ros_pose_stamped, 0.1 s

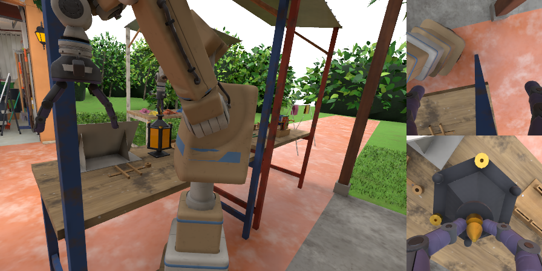R 309 -648 319, 0 0 -100, -15 -99 0, 18, tips 0 -18 145, 0 17 146. L 316 283 406, 0 0 -100, 82 57 0, 126, tips 0 75 146, 0 -74 147. Base. Camera 47 732 515, -4 -97 -24, -100 2 9
right_pose: {position: {x: 0.3095, y: -0.6479, z: 0.3189}, orientation: {x: 0.997, y: -0.073, z: 0.000, w: 0.001}}
right_gripper: {position: 0.0179}
right_thumb: {thumb_x: 0.0000, thumb_y: -0.0175, thumb_z: 0.1448}
right_index: {index_x: 0.0000, index_y: 0.0169, index_z: 0.1457}
left_pose: {position: {x: 0.3156, y: 0.2828, z: 0.4063}, orientation: {x: 0.462, y: 0.887, z: 0.001, w: 0.001}}
left_gripper: {position: 0.1261}
left_thumb: {thumb_x: 0.0000, thumb_y: 0.0750, thumb_z: 0.1462}
left_index: {index_x: 0.0000, index_y: -0.0740, index_z: 0.1466}
base: {forward: 0.0000, left: 0.0000, turn_left: 0.000}

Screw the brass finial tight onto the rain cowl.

right_pose: {position: {x: 0.3092, y: -0.6477, z: 0.3183}, orientation: {x: 0.954, y: -0.300, z: -0.001, w: 0.000}}
right_gripper: {position: 0.0032}
right_thumb: {thumb_x: 0.0000, thumb_y: -0.0073, thumb_z: 0.1406}
right_index: {index_x: 0.0000, index_y: -0.0003, index_z: 0.1385}
left_pose: {position: {x: 0.3156, y: 0.2832, z: 0.4062}, orientation: {x: 0.462, y: 0.887, z: 0.000, w: 0.001}}
left_thumb: {thumb_x: 0.0000, thumb_y: 0.0750, thumb_z: 0.1461}
